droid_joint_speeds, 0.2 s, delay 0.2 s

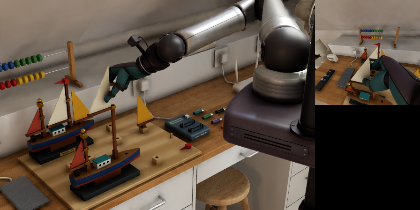R joints 61 87 78 126 36 -47 -56, 536 99 301, 24 61 -76, 94 -35 1, 0, tips 15 39 124, 23 52 126, 6 53 125, -10 43 56, -22 41 51. Torso joints 861. Base. Camera -260 1064 891, 48 -75 -45, -84 -54 -1

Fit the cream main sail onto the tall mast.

[0.00, 0.36, -0.22, -0.09, -0.41, -0.04, -0.01, 1.00, 0.000, 0.000, 0.000, 0.000, 0.000, 0.000, 0.000, 0.000, 0.000, 0.000, 0.000, 0.000, 0.000, 0.000, 0.000, 0.012, 0.000, 0.000, 0.00]
